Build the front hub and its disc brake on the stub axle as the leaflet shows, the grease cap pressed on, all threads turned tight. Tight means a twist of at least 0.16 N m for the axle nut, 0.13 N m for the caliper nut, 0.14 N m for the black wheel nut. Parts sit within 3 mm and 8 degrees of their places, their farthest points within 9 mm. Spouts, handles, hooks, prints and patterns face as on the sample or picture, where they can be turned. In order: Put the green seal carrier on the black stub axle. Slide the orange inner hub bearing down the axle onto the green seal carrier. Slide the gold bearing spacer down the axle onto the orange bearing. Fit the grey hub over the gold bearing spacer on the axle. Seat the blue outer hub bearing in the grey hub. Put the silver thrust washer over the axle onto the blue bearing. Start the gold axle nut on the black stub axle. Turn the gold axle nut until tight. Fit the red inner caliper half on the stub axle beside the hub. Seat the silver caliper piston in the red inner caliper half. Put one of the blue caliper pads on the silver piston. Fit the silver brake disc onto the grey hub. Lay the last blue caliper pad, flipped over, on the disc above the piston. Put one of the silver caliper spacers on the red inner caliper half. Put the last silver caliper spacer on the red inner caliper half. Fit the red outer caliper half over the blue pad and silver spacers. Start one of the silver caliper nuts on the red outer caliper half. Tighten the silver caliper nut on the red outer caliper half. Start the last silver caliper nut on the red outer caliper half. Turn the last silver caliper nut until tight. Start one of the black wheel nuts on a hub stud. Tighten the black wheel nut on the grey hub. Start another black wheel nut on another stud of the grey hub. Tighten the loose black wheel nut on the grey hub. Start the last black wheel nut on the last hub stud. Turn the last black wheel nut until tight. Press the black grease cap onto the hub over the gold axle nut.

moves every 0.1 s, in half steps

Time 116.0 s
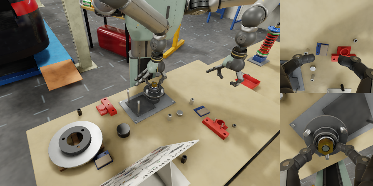C543 R517645429500600500402500481041t500470645i523603629m500528646r477603629e474526391 L605630415500600499554500416042t500531629i523397629m500471631r477397629e651538467

R498498502502384500500
R498498500500386500500
R498500500500386500500e508484510
R498500502502384500500
R498498502502384500500
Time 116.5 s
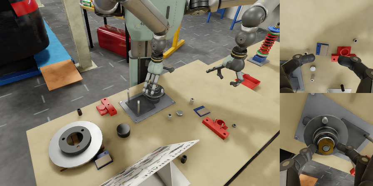C543 R517645429500600500471500404041t500470645i523603629m500528646r477603629e476522394 L605630415500600500554500416042t500531629i523397629m500471631r477397629e651538467

R500498502500384500500e508480508
R498498502500392500500t500502500m500498500
R498498502500424500500t500505500m500495500
R498500502502456500500
R498500500500482500500t500505500m500496500
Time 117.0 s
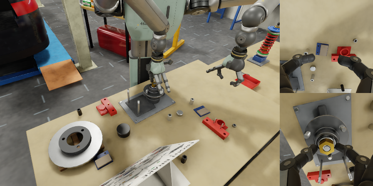C543 R517645429500600500549500413034t500473645i523603629m500525646r477603629e478519396 L605630416500600499554500416042t500531629i523397629m500471631r477397629e651538467

Rt500505500m500496500
Rt500505500m500496500
Rt500503499m500496499
R498498502500510498500t500508497i500497502m500487495r500497502
R498498502500552498500t500514495i500494505m500478491r500494505e494504496
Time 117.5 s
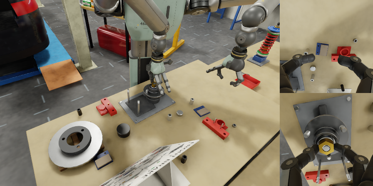C543 R517645429500600500548500412026t500477645i523602630m500521646r477602630e478519396 L605630415500600499554500416042t500531629i523397629m500471631r477397629e651538467

R498498502500594500500t500516494i500494505m500476490r500492507
R498498502500614500500t500516494i500494505m500476490r500494505
R496498502498616500500i500494505r500495503
R496498502498616500500i500493505r500496503e492514492
R498498504498616500500t500516494i500493505
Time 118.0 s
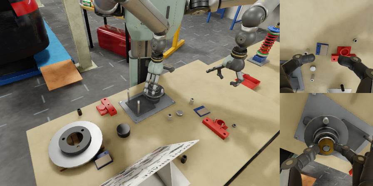C543 R517645429500600500453500412024t500478644i523593637m500520646r477589640e476523393 L605630415500600499554500416042t500531629i523397629m500471631r477397629e651538467

R496498504500616500500
R496498502500618498500i500496503r500500499e490516492
R496498502498616498500
R498498504498616500500i500499500r500499500
R498498504500618500500i500501499r500494503
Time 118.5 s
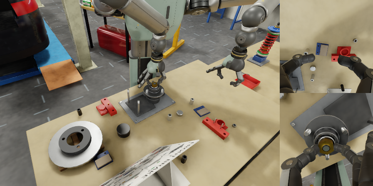C543 R517645429500600500400500501024t500478644i523587641m500520646r477588640e473527391 L605630415500600499554500416042t500531629i523397629m500471631r477397629e651538467

R496498502500616500500e490516492
R496498504500618500500r500493504
R498498504498618500500r500494503
R498498504498618500500e494514492
R498498504500618500500
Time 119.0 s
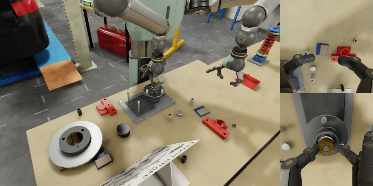C543 R517645429500600500455500589024t500478644i523584643m500520646r477579645e472532389 L605630415500600500554500416042t500531629i523397629m500471631r477397629e651538467

R498498504500616500500
R498498504498616500500e496512494
R498498504498616498500
R498498504498618498500
R498498504500618500500e492514494
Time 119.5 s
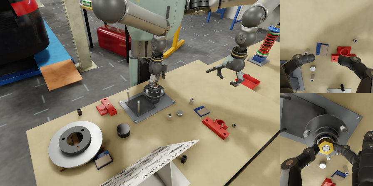C543 R517645429500600500557500582024t500478644i523584643m500520646r477578645e470537387 L605630415500600499554500416042t500531629i523397629m500471631r477397629e651538467

R498498504500618500500
R498498504500616500500
R498498504500610500500t500512496i500503498m500483494e494514496
R498498504500580500500t500503499i500501499m500495499
R498498504498546500500t500499500i500501500m500501500
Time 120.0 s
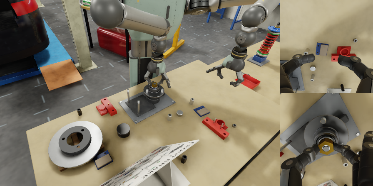C543 R517645429500600500600500499025t500477645i523583644m500520646r477578645e468540386 L605630415500600499554500416042t500531629i523397629m500471631r477397629e651538467

R498498504498520500500
Rt500499500i500502499
Rm500500499
Rt500497500i500504498m500503500r500504498
Rt500494500i500509494m500507500r500512494
Rt500494500i500510493m500506501r500516491
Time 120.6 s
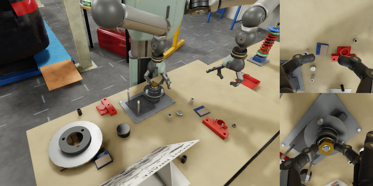C543 R517645429500600500600500490034t500473645i523587641m500525646r477583643e469540386 L605630415500600500554500416042t500531629i523397629m500471631r477397629e651538467

Rt500496500i500513490r500516489
R498500502500472498500t500499500i500509493r500512491
R498500502502426500500i500507494r500508493
R496498502502398500500i500507494r500505496e500484504
R498498502500390500500i500504496
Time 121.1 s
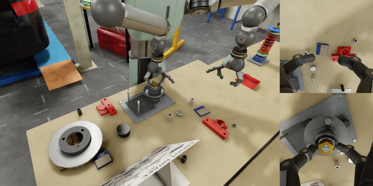C543 R517645430500600500594500535041t500470645i523598633m500528647r477601631e469539386 L605630415500600500554500416042t500531629i523397629m500471631r477397629e651538467

R498498502500388500500i500504496
R498498502500390500500i500504497e504484504
R496500500500390500500i500502498
R496500502500388500500i500504496
R496498502500386500500i500502498r500500499e506482506
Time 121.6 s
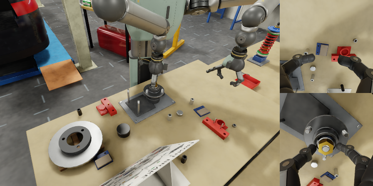C543 R517645430500600500516500599041t500470645i523601630m500528647r477602630e470535388 L605630415500600499554500416042t500531629i523397629m500471631r477397629e651538467

R498498502500390500500
R498498502502390500500r500501499
R498500502502388502500e506484506
R498500500500390500500r500503498
R498498500500390500500r500503497
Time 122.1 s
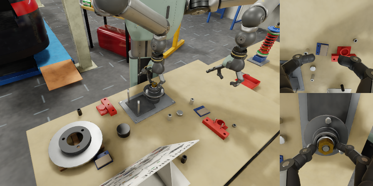C543 R517645429500600500423500564041t500470645i523603629m500528647r477601631e472530389 L605630415500600500554500416042t500531629i523397629m500471631r477397629e651538467

R496498502500388500500r500502498e504482506
R496498500500388500500
R498500502502388500500e506482508
R500500502502388500500
R498498502500388500500
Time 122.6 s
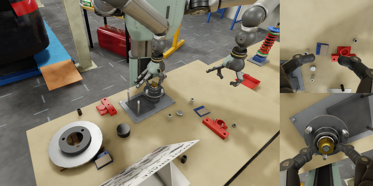C543 R517645429500600500406500466041t500470645i523603629m500528647r477603629e474526391 L605630415500600499554500416042t500531629i523397629m500471631r477397629e651538467

R498498500500388500500
R498498502500410500500t500504500m500496500e504484506
R498500502500442500500t500505500m500495500
R498500502500470500500t500505500m500495500
Rt500505500m500495500
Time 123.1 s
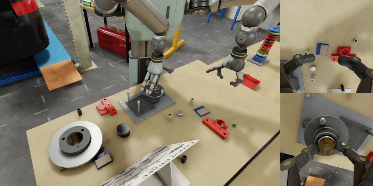C543 R517645429500600500450500413033t500474645i523603629m500524647r477603629e476523393 L605630415500600499554500416042t500531629i523397629m500471631r477397629e651538467

Rt500505500m500495500
Rt500501500m500499500
Rt500504498i500498502m500492497r500498502
R496498502500528500500t500511496i500494505m500481493r500494505
R496498502500570500500t500518493m500472487
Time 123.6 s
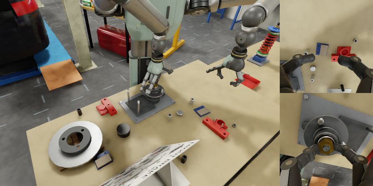C543 R517645429500600500438500421025t500477644i523599632m500520646r477599632e476523393 L605630415500600499554500416042t500531629i523397629m500471631r477397629e651538467

R496498502500596498500t500518493i500494505m500472487r500494505e490512492
R498498502500606498500t500520492i500494505m500472487r500494505
R498498502498606500500i500493505r500494505
R498498502498606500500i500493505r500493505
R498498502500606500500i500493504e492512494
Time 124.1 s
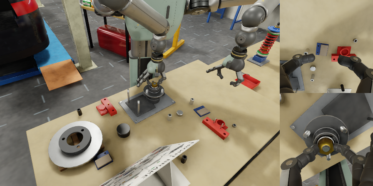C543 R517645429500600500400500507024t500478644i523590639m500519646r477590639e473528390 L605630415500600499554500416042t500531629i523397629m500471631r477397629e651538467

R498498502500606500500t500519493i500493504
R498498502498608500500
R498498502498606500500i500494503r500498501
R498498502498606498500e494514494
R498498502498608498500i500495502r500498501
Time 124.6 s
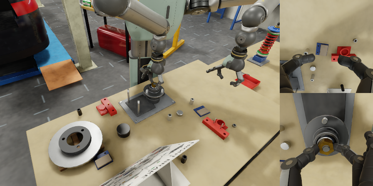C543 R517645429500600500451500587024t500478644i523581644m500519646r477587641e472532389 L605630415500600499554500416042t500531629i523397629m500471631r477397629e651538467

R498498502500608500500i500496502r500497502
R498498502500608500500e492514494
R498498502498606500500
R498498502498608500500
R498498502500590498500r500501499
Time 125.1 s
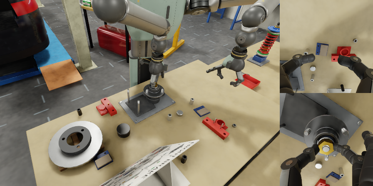C543 R517645429500600500546500589024t500478644i523578645m500519646r477584643e470536387 L605630415500600499554500416042t500531629i523397629m500471631r477397629e651538467

R496498502500564498500e492504498
R496498502500546500500
R498498502498540500500r500498501
R498498502498538500500
R498498502500538500500
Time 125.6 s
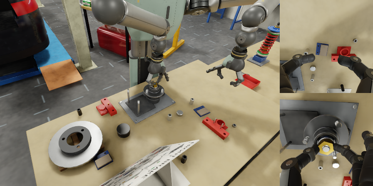C543 R517645429500600500578500563024t500478644i523578645m500519646r477583643e469537387 L605630415500600499554500416042t500531629i523397629m500471631r477397629e651538467

R498498502500528500500m500472488r500498501
R496498502500514500500
hold
Rr500498501
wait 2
R498498502500514500500
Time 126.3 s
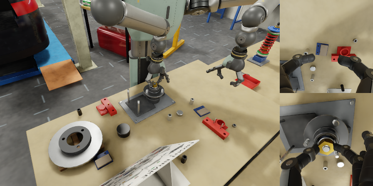C543 R517645429500600500583500555024t500478644i523578645m500520646r477581644e469538387 L605630415500600499554500416042t500531629i523397629m500471631r477397629e651538467

R498498502500530500500
R498498502498534500500
R498498502498532500500
R498498502500520500500
R498498502500508500500
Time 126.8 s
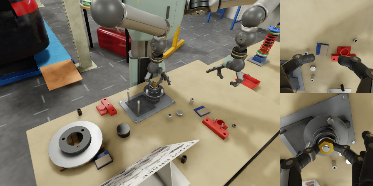C543 R517645429500600500595500533024t500478644i523578645m500520646r477581644e468540386 L605630415500600500554500416042t500531629i523397629m500471631r477397629e651538467

hold
hold
R498498502500514500500
R498498502500528500500
R498498502500534500500e502498502
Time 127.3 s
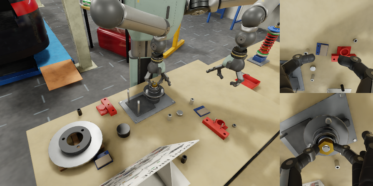C543 R517645429500600500597500525024t500478644i523578645m500520646r477581644e468540386 L605630415500600499554500416042t500531629i523397629m500471631r477397629e651538467

R498498502500532500500
R498498502500520500500
hold
hold
R498498502498514500500
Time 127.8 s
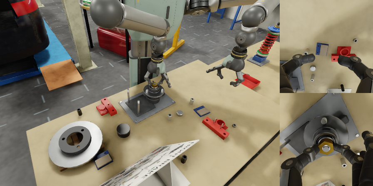C543 R517645429500600501600500507024t500478644i523578645m500520646r477581644e468540386 L605630415500600499554500416042t500531629i523397629m500471631r477397629e651538467

R498498502498528500500
R498498502500534500500
R498498502500532500500
R498498502500520500500
hold
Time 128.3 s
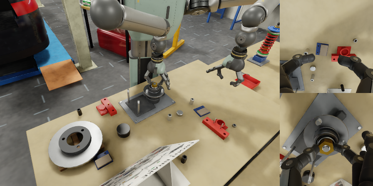C543 R517645429500600500599500483024t500478644i523578645m500520646r477581644e468541386 L605630415500600499554500416042t500531629i523397629m500471631r477397629e651538467

hold
R498498502500510500500
R498498502500520500500
R498498502500524500500
R498498502500524500500
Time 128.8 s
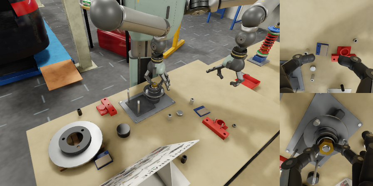C543 R517645429500600500596500472025t500478644i523578645m500520646r477581644e468542386 L605630415500600499554500416042t500531629i523397629m500471631r477397629e651538467

R498498502498516500500
hold
R498498502500504500500
hold
Rt500515494m500478491
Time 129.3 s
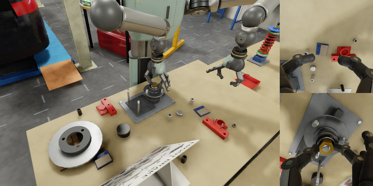C543 R517645429500600500594500467025t500478644i523578645m500520646r477581644e468542386 L605630415500600499554500416042t500531629i523397629m500471631r477397629e651538467

Rt500505499m500492498
R498496502t500499500m500500501
Rm500501500
hold
Rt500500499m500500499
Rt500498499m500502499
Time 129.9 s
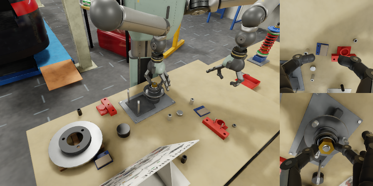C543 R517645429500600500594500465030t500475645i523578645m500523647r477581644e468542386 L605630415500600499554500416042t500531629i523397629m500471631r477397629e651538467

Rt500494500i500508496m500506500r500507496
R498496500t500493500i500514492m500506500r500513492
R498488500t500496500i500516491m500504500r500517489
R494476498500498500500t500499500i500513491
R482464488500490500500i500511492r500509493
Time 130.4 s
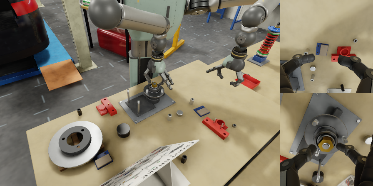C543 R517642429500600500594500466042t500469645i523595635m500529647r477597634e466540386 L605630415500600499554500416042t500531629i523397629m500471631r477397629e651538467

R465460475500478500500i500504496r500505495
R443470455500464500500i500507494e412466500
R424484438500450500500i500504496r500503497e386476503
R414490432500444500500r500502498e376484511
R410490432500442502500i500504496
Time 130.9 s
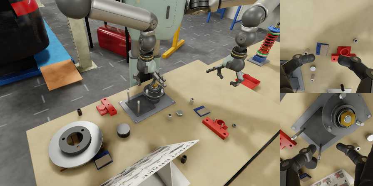C543 R501636415501600500600499502041t500470645i523598633m500529646r477599633e441533387 L605630415500600499554500416042t500531629i523397629m500471631r477397629e651538467

R407490438500440502500i500504496
R403490446500440500500i500504496
R397490452500438500500r500503498e377496553
R393490459500438502500
R393490465500438502500i500506494r500504496
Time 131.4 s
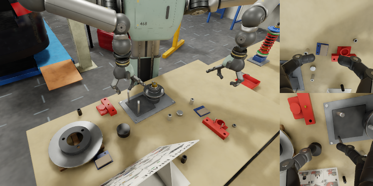C543 R474633400500600500584500555041t500470645i523598633m500529646r477599632e407532399 L605630415500600499554500416042t500531629i523397629m500471631r477397629e652538467

R391490467500438500500r500503497
R389490473500440500500
R391490477500442502500i500504496e418516580
R404492480500448502500r500501499
R420492484500456502500
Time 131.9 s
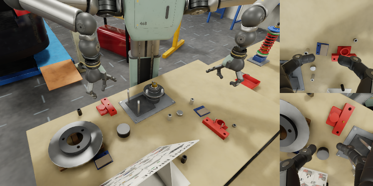C543 R445631392501600500544499590041t500470645i523599633m500529646r477602629e382537421 L605630415500600499554500416042t500531629i523397629m500471631r477397629e651538467

R444496491500468502500
R466496495500480502500
R484498498i500504496
hold
R500498502498500500500
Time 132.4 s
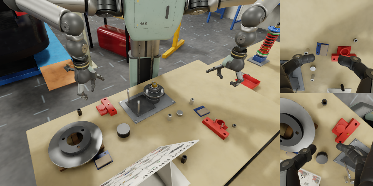C543 R437630391500600501528499596041t500470645i523598633m500529646r477603629e377540428 L605630415500600500554500416042t500531629i523397629m500471631r477397629e651538467

hold
Ri500504496
hold
hold
hold
R502498500i500504496
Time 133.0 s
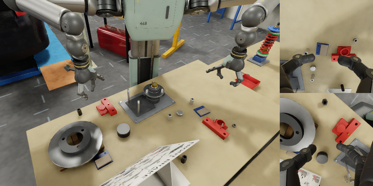C543 R437630391500600500528500596041t500470645i523598633m500529646r477603629e377541428 L605630415500600499554500416042t500531629i523397629m500471631r477397629e651538467

Ri500506494
hold
Ri500504496
Ri500504496
Lt500501502m500498502
Ri500504496 Lt500510511m500489510
Lt500527517m500473516
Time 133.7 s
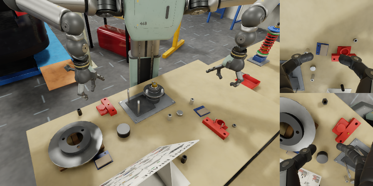C543 R437630390500600500528500596041t500470645i523598633m500529646r477603629e377540428 L605630415500600499554500416055t500536636i523397629m500464638r477397629e651538467

Lt500536514m500467514
Lt500533505m500472506
Ri500504496 Lt500522499m500481500
Lt500511498
hold
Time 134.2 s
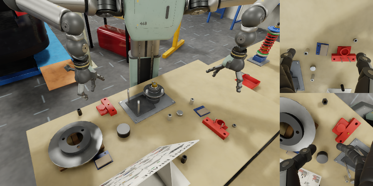C543 R437630390500600500528500596041t500470645i523598633m500529646r477603629e377540428 L605630415500600499554500416126t500575645i523397629m500427647r477397629e651538467

hold
Ri500504496 B499497499
B497488495
B494474490
B491461485
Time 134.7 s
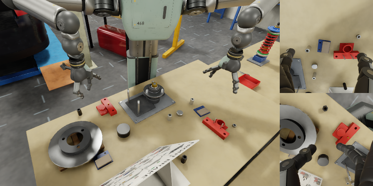C543 R429630393499600500530500595041t500470645i523598634m500529646r477603629e371540430 L598631414499600500553500415126t500576645i523397629m500426646r477397629e646538466

Ri500504496 B489450481
B487443478
B486440477
B486441477
Ri500504496 B487444478
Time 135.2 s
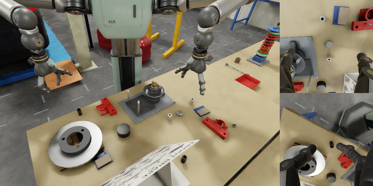C543 R387630403500600500538500592041t500470645i523597634m500529646r477603629e335540445 L556630410500600499545500411126t500576645i523397629m500426646r477397629e612538458

B488450480
R504498502 B491460484
B494472489
Ri500504497 B497485494
hold
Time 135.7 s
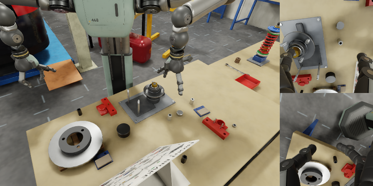C543 R365630410501600500542500591041t500470645i523598633m500529646r477603629e313540455 L535630410500600499541499409126t500576645i523397629m500426646r477397629e590538454

hold
Ri500504496 L506500502500500500500
hold
Ri500504497
Ri500502498
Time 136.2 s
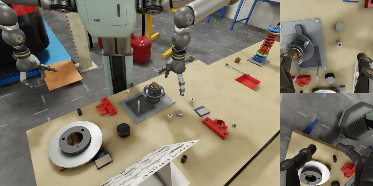C543 R367630410500600500542500591041t500470645i523601631m500529646r477603629e313540455 L537630410500600500541500409126t500576645i523397629m500426646r477397629e590538454

Ri500503497
hold
L502500502
hold
L506500500500496500500t500496500m500504500
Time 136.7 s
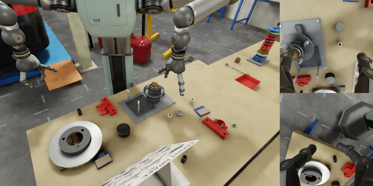C543 R367630410500600500542500591041t500470645i523602629m500529646r477603629e313540455 L537630410500600500542500409126t500576645i523397629m500426646r477397629e590538454

L514506494500486500500t500492500m500507500
L532514483500472500500t500490500m500510500
L551524471498454500500t500489500m500510500
L569534462498440500500t500490500m500510500
L579538456500430500500t500492500m500510500
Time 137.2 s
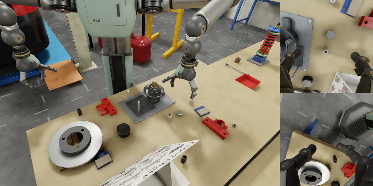C543 R367630410500600500542500591041t500470645i523602629m500529646r477603629e313540456 L550636402500600500574500432102t500561645i523397629m500441647r477397629e592542456

L585540454500424500500t500494500m500511500e500510496
L583540452498424498500t500494500m500512500
L583538450498426498500t500494500m500512500
L581540452498426500500t500493500m500511500e493520478
L581540452498426500500t500492500m500511500e491524472
